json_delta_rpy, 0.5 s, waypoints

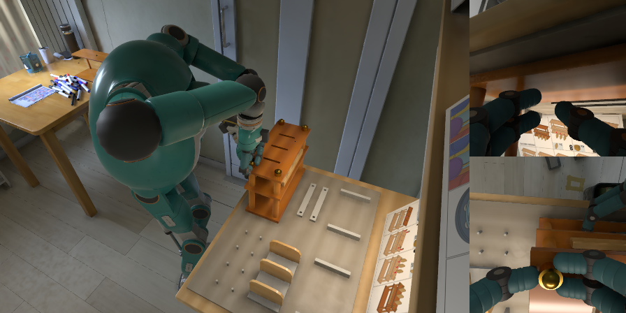R 315 -270 188, 1 2 -100, 32 95 2, 11, tips 0 -15 129, 12 13 131, -12 13 131. L 359 -185 50, 46 -64 -61, 81 59 -1, 12, tips 0 15 145, 12 -14 147, -12 -14 147. Base. Camera 323 -867 753, -6 75 -66, 100 4 -5

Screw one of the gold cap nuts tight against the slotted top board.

{"right": {"position": {"x": 1.0, "y": -0.4, "z": 0.0}, "rotation": {"roll": -0.1, "pitch": -0.1, "yaw": 20.1}, "grip": 0.13, "thumb": {"thumb_x": 0.0, "thumb_y": -3.5, "thumb_z": -0.2}, "index": {"index_x": 0.0, "index_y": 3.5, "index_z": 0.3}, "middle": {"middle_x": 0.0, "middle_y": 3.6, "middle_z": 0.1}}, "left": {"position": {"x": 0.2, "y": 0.1, "z": -5.1}, "grip": 0.10, "thumb": {"thumb_x": 0.0, "thumb_y": -0.1, "thumb_z": -0.2}, "index": {"index_x": 0.0, "index_y": -0.3, "index_z": 0.1}, "middle": {"middle_x": 0.0, "middle_y": -0.3, "middle_z": 0.1}}, "base": {"forward": -0.1, "left": 0.1, "turn_left": 0.0}}
